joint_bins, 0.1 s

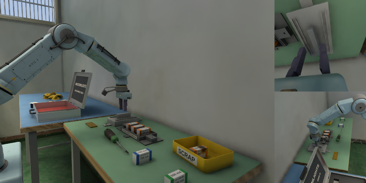R joints -7 40 1 81 -21 69 -9, 643 81 81, 0 -1 -100, 1 100 -1, 35. Torso joints 430. Base. Camera 192 -733 278, 56 82 -12, 83 -56 1

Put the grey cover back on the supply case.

128 130 128 128 129 126 129 122 128 128 128 128
